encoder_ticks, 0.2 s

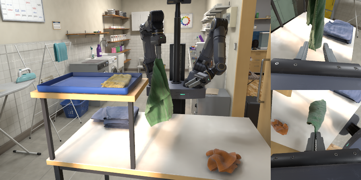R joints -29 39 -8 47 -11 98 80, 545 -72 1266, 5 6 -100, -86 -51 -8, 3. L joints -8 26 -25 120 81 56 -145, 465 103 1079, 40 -82 -40, -90 -43 0, 39. Torso joints 590. Base. Camera 1798 93 1415, -94 -23 -27, -23 97 -3
1715,2490,1953,2580,1921,3163,2962,3,1955,2343,1767,3412,2974,2689,403,39,590,0,0,2048

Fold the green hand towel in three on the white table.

1714,2490,1953,2580,1922,3163,2962,4,1955,2343,1767,3411,2974,2689,403,39,590,0,0,2048
